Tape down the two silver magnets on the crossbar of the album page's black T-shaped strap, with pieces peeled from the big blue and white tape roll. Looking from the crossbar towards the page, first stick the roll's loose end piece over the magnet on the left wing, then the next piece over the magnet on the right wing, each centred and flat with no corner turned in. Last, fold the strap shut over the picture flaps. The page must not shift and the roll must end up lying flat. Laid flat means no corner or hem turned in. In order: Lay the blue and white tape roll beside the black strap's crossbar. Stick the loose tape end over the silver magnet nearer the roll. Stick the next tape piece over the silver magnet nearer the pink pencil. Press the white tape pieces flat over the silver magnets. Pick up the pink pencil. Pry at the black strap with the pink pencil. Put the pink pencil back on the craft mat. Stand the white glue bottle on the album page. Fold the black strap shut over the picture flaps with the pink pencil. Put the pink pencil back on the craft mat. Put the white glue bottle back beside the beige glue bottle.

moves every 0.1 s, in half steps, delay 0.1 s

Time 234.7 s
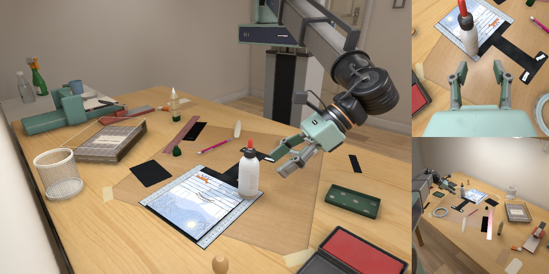C525 R538576377426567498498500600055e579532399

R485500646504468456500
R452506646509460447500
R429512637512454441500
R415516630517450437500
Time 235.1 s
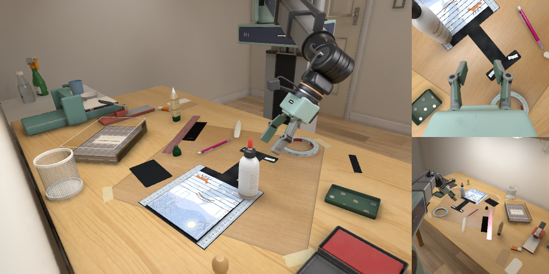C525 R535576400446583489479499598055e571524427

R404522624521450439500
R400528620524452442500
R406532611525456449500
R417532599523460456500
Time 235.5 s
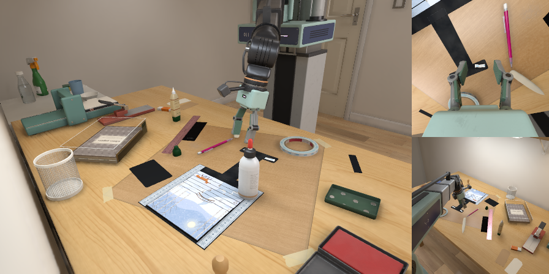C525 R519580421480597490453500588055e541519448

R440528574519470467500
R460524548516478478500
R480516526
hold
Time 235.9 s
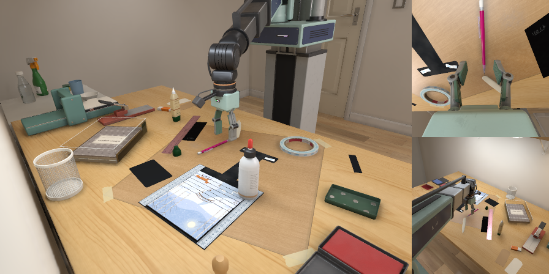C525 R509585433499600498439501579055e520521456

hold
hold
R500502500500500500500
hold
R500508500
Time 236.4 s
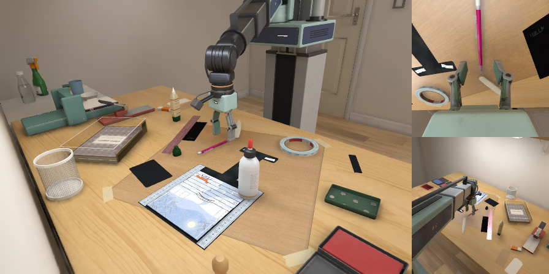C525 R509586434500600500438500578055e519522456

R500520500
R500528500
R500528500
R500518500
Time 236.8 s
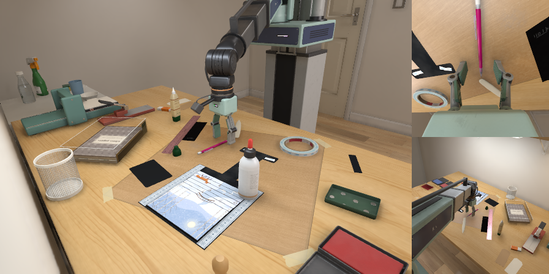C525 R509589434500600500437500578055e518525456

R500510500
hold
hold
hold
R500500500500500500460
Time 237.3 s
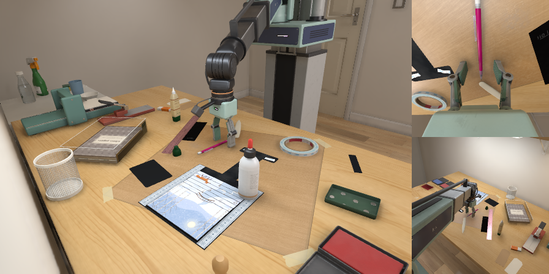C525 R509591434500600500438500578055e518527456

R500500500500500500460
R500500500500500500460
R502500499500500500460
hold
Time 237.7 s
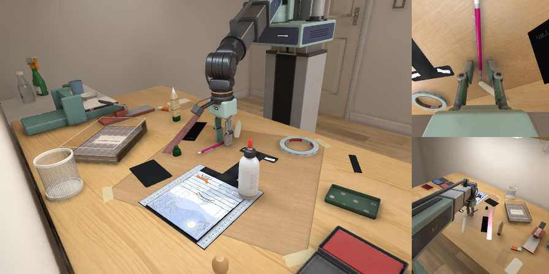C525 R509590434500600500438500578016e518526456

hold
hold
hold
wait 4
R498482501
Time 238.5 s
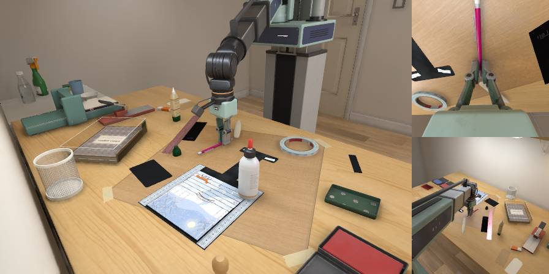C525 R509591434500600500438500578007e519526456

R500462500497502503500
R502450493489516518500
R508448485478534535500
R513452478471546552500
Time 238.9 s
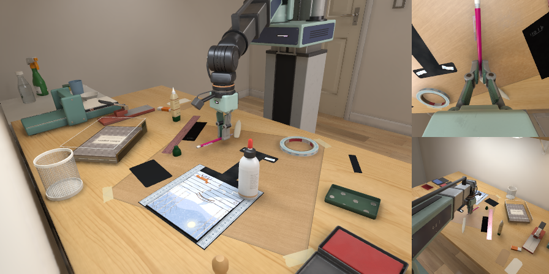C525 R509585433495600497441500581007e520523457

R517456477469550559500
R519460476472550562500
R523466475476552564500
R527474471481552567500
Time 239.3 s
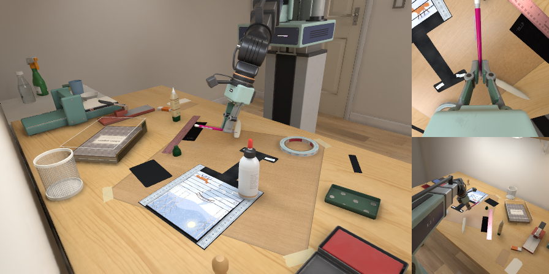C525 R512578430461591487466499594007e538519460

R532480470486552568500
R532488467490552570500
R535494464495552571500
R537502460501552571500
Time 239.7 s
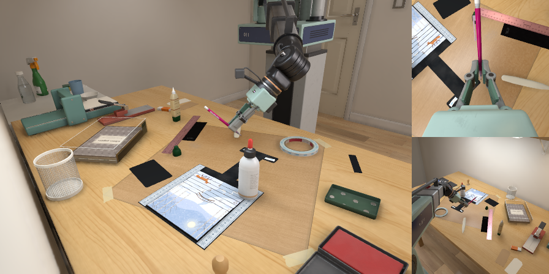C525 R517575425427569498496499600007e559526452

R538510456507552571500
R540516452512552569500
R539522453516550563500
R528526465511536543500
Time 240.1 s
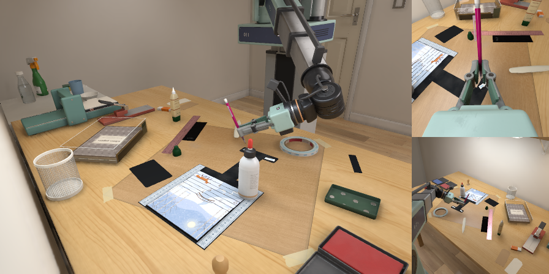C525 R523577418410535524526499597006e574545430

R514530482506520519500
R502526496
R498520501499502496500
R498514501
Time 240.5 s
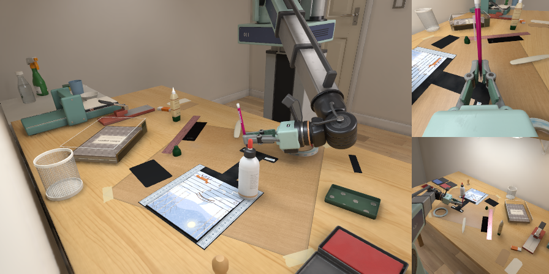C525 R525581414409522536537500593006e577558416

R498506501499500496500
hold
hold
hold
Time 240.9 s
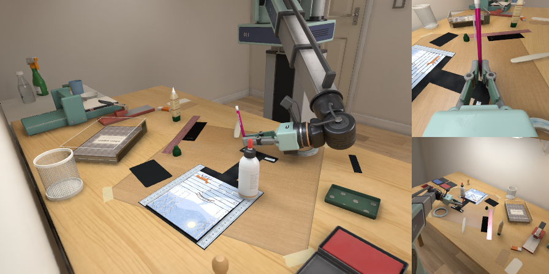C525 R525582415410524536537500593007e577559417

R500504500
hold
R500506500
hold
hold
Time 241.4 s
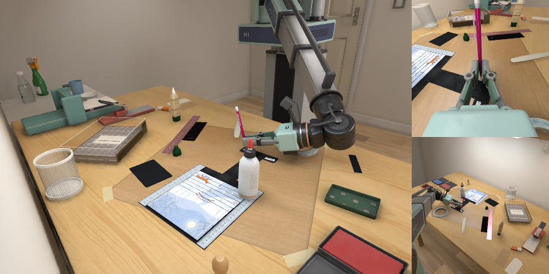C525 R525583415410524536537500593007e577559417

hold
R502502499497500497500
R503502500496500493500
R503502500494500487500
R498502501493500480500
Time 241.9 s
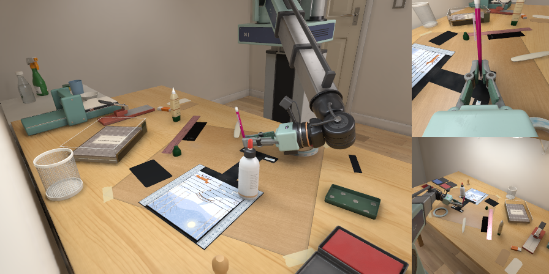C525 R525583415411526536537500593007e576558417

R496504501489500472500
R491504502487498467500
R490506504484496461500
R488506505483496456500
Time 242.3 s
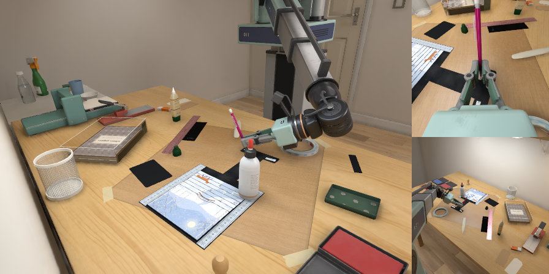C525 R524583415416542534537500593007e574551418

R487508503483496454500
R487510503483494454500
R487510503483494454500
R489512502483492454500
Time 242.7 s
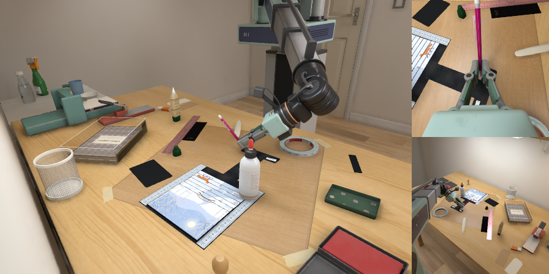C525 R522584416429565526535500594007e565540423

R489512502483492454500
R487514501483490454500
R489514499485490452500
R489514499486490454500
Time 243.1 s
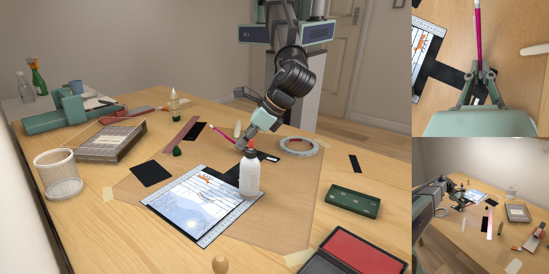C525 R520586416449584516530500595007e554532430

R489516499488490452500
R492514499488490452500
R490514498488490452500
R492510497489492454500
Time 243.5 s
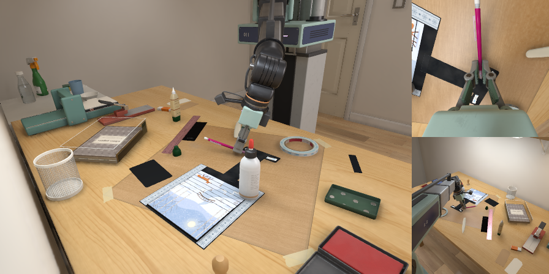C525 R518588416473596507524499597007e541527435

R492506494489492457500
R494504490490494461500
R492500485493494471500
R494496484496496480500
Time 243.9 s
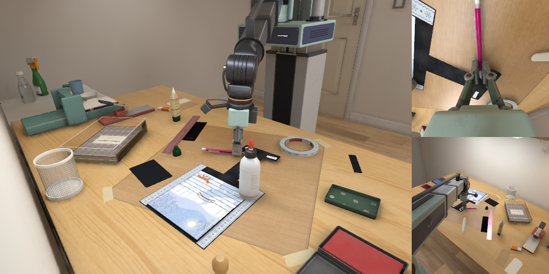C525 R517590415497600501520500598007e528526437

R493494483
R493492483499498493500
R494494487500500497500
hold
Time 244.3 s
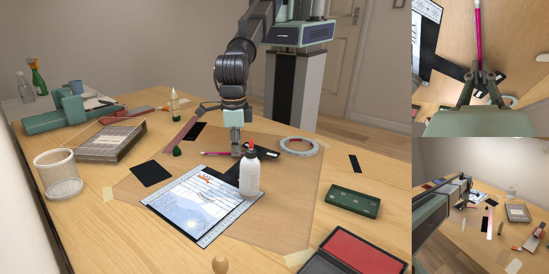C525 R516589412504600500518500598007e522526435

hold
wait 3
R500498497499502496500
R499492496499504493500
R495484491498504489500
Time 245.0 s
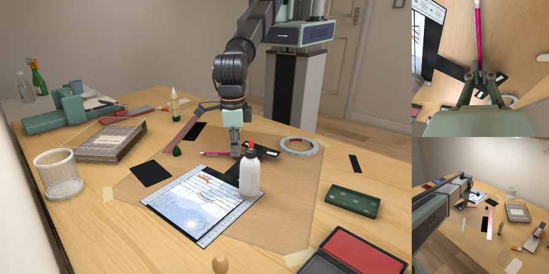C525 R516588412505600500519500598007e521525434

R489478488495504486500
R483472483494504478500
R479468479492508473500
R475468477492512467500
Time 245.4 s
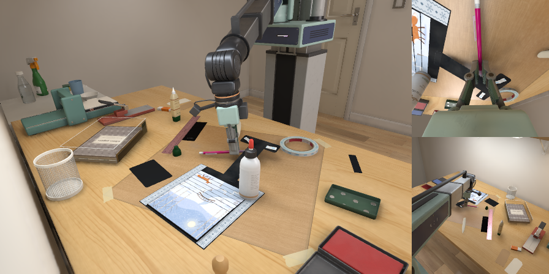C525 R514585410512599497521500598007e516523434

R470470475491518463500
R469472474488524462500
R468474472487532464500
R468476472487538467500
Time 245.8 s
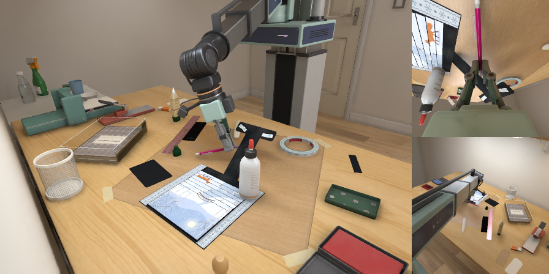C525 R510580406531595491530500595007e503521433

R469478474486544472500
R468482472489546478500
R471486473492548485500
R471490473495546491500
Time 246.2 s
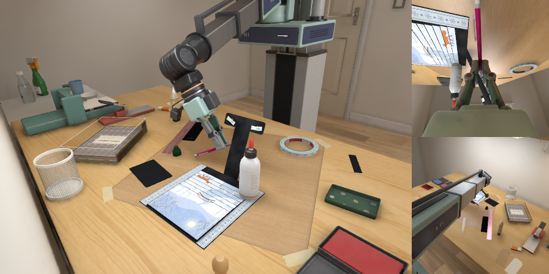C525 R504576401543587475551500586007e492522437

R472496471497546497500
R475500474500542500500
R478502474503540503500
R480504477504534505500
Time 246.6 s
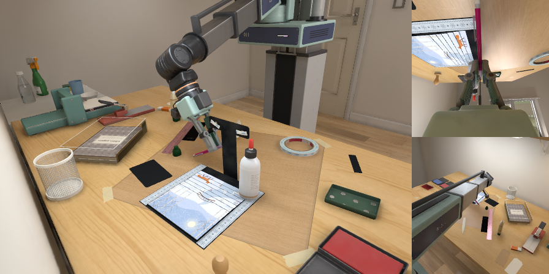C525 R500575397538585463572499570007e491522439

R483504480504528505500
R489504488504518505500
hold
hold
